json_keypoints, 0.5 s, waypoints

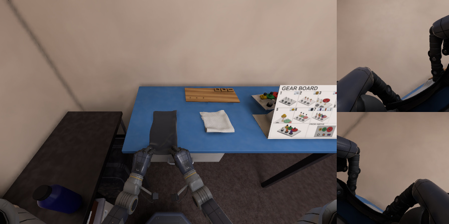R 432 -17 859, 77 41 -49, 45 20 87, 0, tips 15 36 125, 24 50 126, 5 51 127, -10 41 57, -22 42 51. L 432 87 859, 83 -24 -50, -49 11 -87, 0, tips 15 -36 126, 25 -48 125, 7 -50 126, -10 -41 57, -22 -41 51. Base. Head 0 46. Camera 111 1 1477, 70 0 -72, 0 -100 0
{"right": {"points": [338.9, -65.2, 917.9, 427.0, -18.6, 850.5, 436.0, -14.7, 867.9], "thumb": [14.7, 36.4, 125.3], "index": [24.2, 50.2, 125.7], "middle": [5.2, 51.4, 126.5], "ring": [-10.2, 41.1, 56.8], "little": [-21.7, 41.6, 51.3]}, "left": {"points": [332.6, 116.0, 919.1, 427.4, 87.8, 850.4, 437.1, 85.5, 867.7], "thumb": [15.4, -35.6, 125.6], "index": [24.6, -48.2, 125.1], "middle": [6.7, -49.6, 126.3], "ring": [-10.1, -41.4, 56.8], "little": [-21.6, -41.0, 51.5]}, "base": [0.0, 0.0, 0.000], "head": [0.002, 0.799]}

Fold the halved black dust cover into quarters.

{"right": {"points": [382.4, -63.4, 978.0, 457.8, -19.7, 895.0, 470.3, -16.6, 910.3], "thumb": [16.2, 51.6, 120.2], "index": [22.2, 42.7, 122.7], "middle": [5.1, 42.4, 121.8], "ring": [-10.3, 42.3, 56.3], "little": [-21.4, 41.6, 51.2]}, "left": {"points": [380.0, 116.3, 981.9, 459.3, 87.9, 895.9, 472.3, 85.6, 910.9], "thumb": [16.6, -52.5, 120.1], "index": [21.7, -41.1, 122.1], "middle": [5.3, -42.4, 122.4], "ring": [-10.1, -42.8, 55.8], "little": [-21.3, -41.3, 51.1]}}
